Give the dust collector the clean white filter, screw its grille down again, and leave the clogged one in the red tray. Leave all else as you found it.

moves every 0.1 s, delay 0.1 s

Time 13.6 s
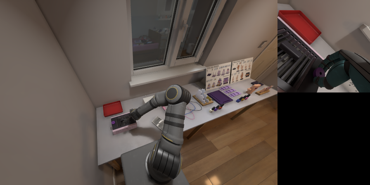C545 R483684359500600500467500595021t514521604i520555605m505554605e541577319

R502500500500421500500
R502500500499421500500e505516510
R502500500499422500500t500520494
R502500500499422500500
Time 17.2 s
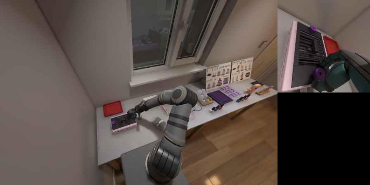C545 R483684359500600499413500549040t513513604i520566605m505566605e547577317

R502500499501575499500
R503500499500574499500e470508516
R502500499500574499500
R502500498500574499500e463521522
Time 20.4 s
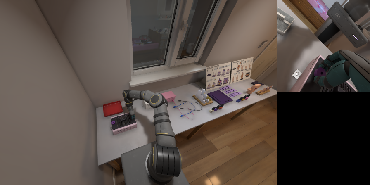C545 R484684359499600500535500406020t514523604i520555606m505556606e524605333

R500499500500420499500
R500499500500420499500
R500499500500420499500e504472493
R500499500500420499500
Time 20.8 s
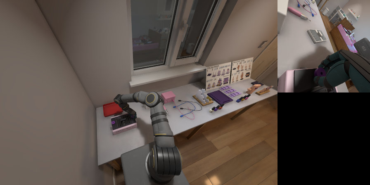C545 R484684359499600500593501463020t514522604i520554606m505555605e519600332

R501499500500420499500
R501499500500421500500e524466487
R501499500500421500500t499519494i499491497m500491497
R501499500500421500500e535468482
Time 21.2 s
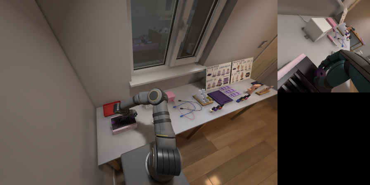C545 R484684359500600500589500545020t514522604i519553606m505555605e523590329

R501499499500421499500
R502499499500421499500
R502499499500421499500e542476476
R502499499500421500500
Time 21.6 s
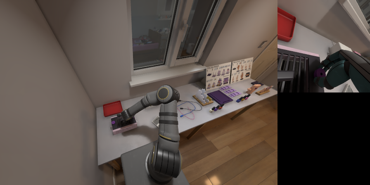C545 R483684359500600500527500596020t513521604i520553605m505554606e533581324

R503500500500421500500
R503499500500421500500
R503499500500421500500
R503499501500421500500
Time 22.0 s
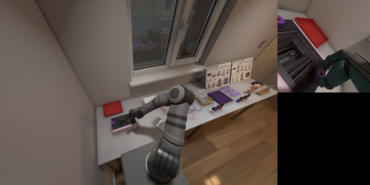C545 R483684359500600500447500585020t513521604i520553605m505554606e544576317

R503499501500421500500e504517511
R503499502500422500500
R503500502500422500500
R503499502500422500500
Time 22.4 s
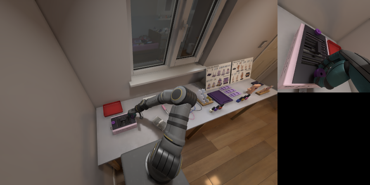C545 R483684358500600500401500517020t513521604i520553605m505554606e546579319

R503499502500422500500
R502499503500422500500
R501499503499421499500
R501499503500421499500
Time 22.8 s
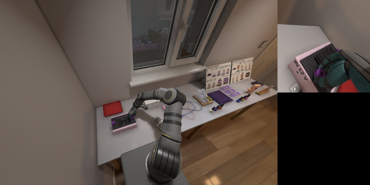C545 R484684358499600501421500439020t513522604i520553605m505555606e540590327

R500499502500421499500
R500499502500427499500t499514496i499494498m500493497
R500499502499444499500t500504499i500498499m500498499
R499499501499464499500t500499500i500501500m500501500
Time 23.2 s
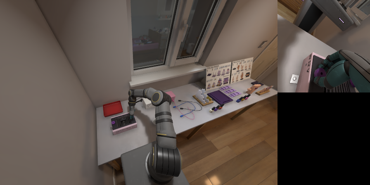C545 R484684358499600501492500400020t513522604i520554605m505556606e526598332

R500499501t500498500i500501500m500501500
Rt500498500i500502500m500501500
Rt500498500i500502500m500502500
Rt500494500i500507500m500507500
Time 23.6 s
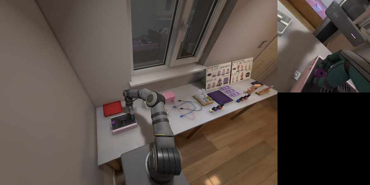C545 R484684359500600499523500403024t513520604i520556606m505557606e520600332

Rt500492500i500509500m500510499
Rt500494500m500507499
hold
R500500500501506500500
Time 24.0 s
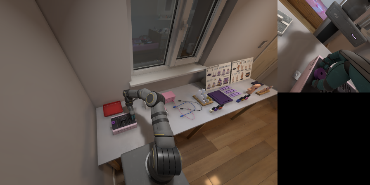C545 R484684359500600500523500403039t513513605i520564606m505566605e520600332

R500500500501526500500
R500500500501547500500
R501499500500564500500
R501499500500571501500m500499500
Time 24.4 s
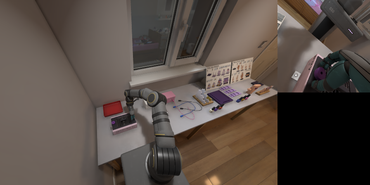C545 R484684359500600501504501400041t513513604i520566605m505566605e523599332

R501499500499574501500
R500499500499575501500
R500499500499575501500
R501499500500575501500
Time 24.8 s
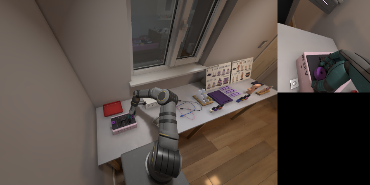C545 R484684359500600501434501424041t513512604i520566605m505566605e537592328

R501499500500575501500
R501500500500575500500
R502500500500575500500
R502500500500575500500
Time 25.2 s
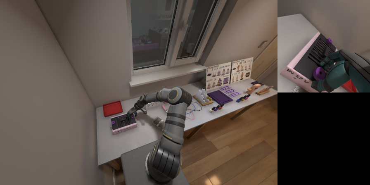C545 R483684359500600500400500493041t513512604i520566605m505566605e546582321

R502500500500575500500
R502500500501575500500e493490495
R502500500501575500500
R502500499501575499500e478504511
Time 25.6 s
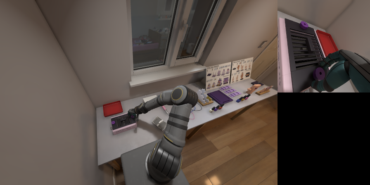C545 R483684359500600499425500567041t513512604i520566605m505566605e546576316

R503500498500575499500
R502500498500574499500e465515521
R502500498500574499500
R500500498500574499500
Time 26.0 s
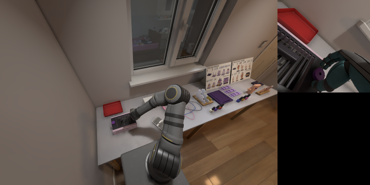C545 R484683360499600500495500600041t513512604i520566605m505566605e538577320

R500500498500575499500e462529522
R499500498500575499500
R499500498499575499500
R499500498499574499500
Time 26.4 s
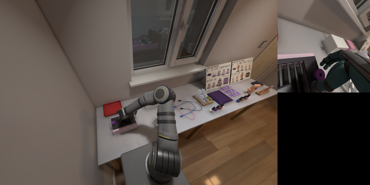C545 R484684360499600500568501574041t513512604i520566605m505566605e528585327

R499500498499574499500e479535512
R500500498499574499500
R500500499499574500500
R500500499500574500500
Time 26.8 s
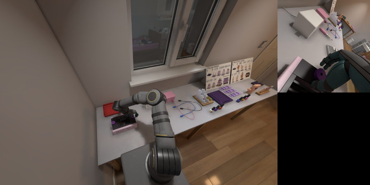C545 R484684359500600500600500503041t513512604i520566605m505566605e520595331

R500499500500574500500
R500499500500574500500t500504500i500496500m500496500
R500499500499574500500t500505500i500494500m500495500
R500500500499574500500m500495500
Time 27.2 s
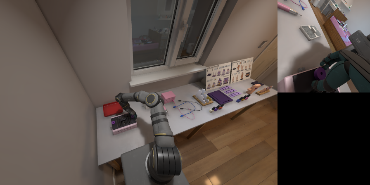C545 R484684359500600501573501431039t513513605i520565606m505565605e520603333

R501500501499574500500t500505500i500494500m500495500
R501500501500567500500t499504500i500494500m500495500
R501499501500548500500t499504500i500494500m500495500
Rt500504500i500499500m501500500
